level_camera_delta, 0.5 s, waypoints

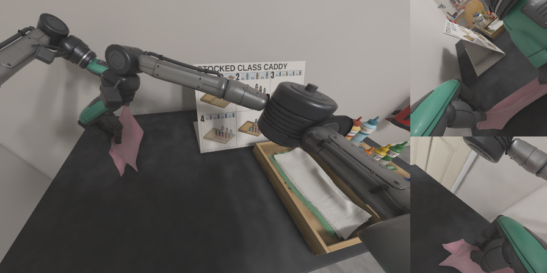R -248 278 265, 0 100 1, -98 0 -21, 0, tips 15 35 124, 20 49 125, 4 47 125, -13 47 122, -28 49 110. L -276 256 439, 1 100 1, -98 1 -21, 0, tips 15 -39 126, 23 -52 126, 4 -51 126, -12 -47 122, -28 -49 109. Base. Head -9 31. Camera 401, 2 69 72, 100 -3 0

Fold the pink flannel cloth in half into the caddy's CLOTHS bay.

R500484500500500500500t501518494i499491497m500496498r500500500l500500500 L500485501500500500500t502476491i498512496m501507496r500499500l500501500 B500500500
